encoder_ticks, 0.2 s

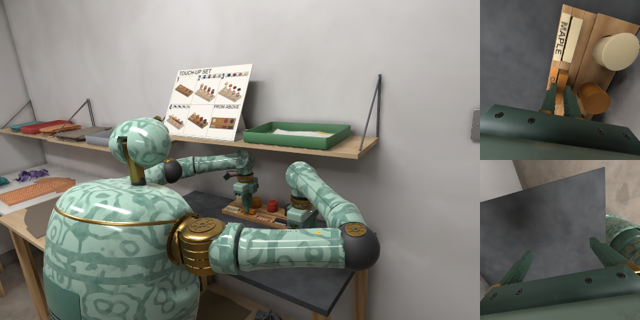R joints 106 68 -79 122 140 -124 7, 443 -309 92, 0 0 -100, -100 0 0, 110. L joints 106 6 -90 55 126 -111 -5, 638 48 42, 1 1 -100, 100 0 1, 15. Torso joints 203. Base. Camera -309 -704 613, 74 61 -28, 61 -79 -9
3254,2826,1145,3434,3639,638,2127,110,3253,2115,1023,2671,3484,790,1990,15,203,0,0,2048

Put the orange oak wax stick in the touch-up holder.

3254,2826,1145,3434,3639,638,2127,110,3247,2113,1023,2667,3476,796,1986,8,203,0,0,2048
